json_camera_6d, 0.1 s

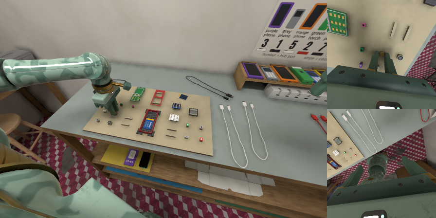R 341 -18 211, 0 68 73, 88 34 -32, 110. L -216 7 547, 0 68 73, -21 72 -67, 17. Base. Head 28 47. Camera 439, 0 -68 -73
{"right": {"position": [0.341, -0.018, 0.211], "rotation": [0.470, -0.644, 0.603, 0.883, 0.343, -0.321], "gripper": 0.110}, "left": {"position": [-0.216, 0.007, 0.547], "rotation": [0.978, 0.151, -0.140, -0.206, 0.717, -0.666], "gripper": 0.017}, "base": [0.000, 0.000, 0.000], "head": [0.489, 0.819]}

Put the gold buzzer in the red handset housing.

{"right": {"position": [0.341, -0.018, 0.211], "rotation": [0.470, -0.645, 0.603, 0.883, 0.343, -0.321], "gripper": 0.110}, "left": {"position": [-0.217, 0.009, 0.548], "rotation": [0.979, 0.150, -0.138, -0.204, 0.718, -0.666], "gripper": 0.017}, "base": [0.000, 0.000, 0.000], "head": [0.488, 0.818]}
